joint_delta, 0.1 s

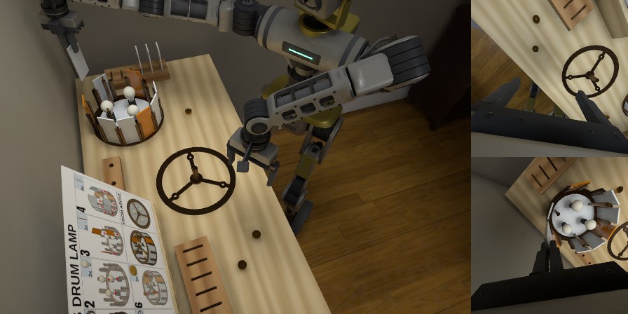R joints 92 67 -57 37 -119 112 -59, 398 -655 298, 0 0 -100, -41 91 0, 5. L joints 133 8 -135 93 -42 61 -126, 441 50 247, 0 0 -100, 0 -100 0, 110. Torso joints 460. Base. Camera 874 255 969, -50 -29 -81, -55 84 4

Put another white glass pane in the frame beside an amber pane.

R422501510506542442535495 L500501500501500500500500
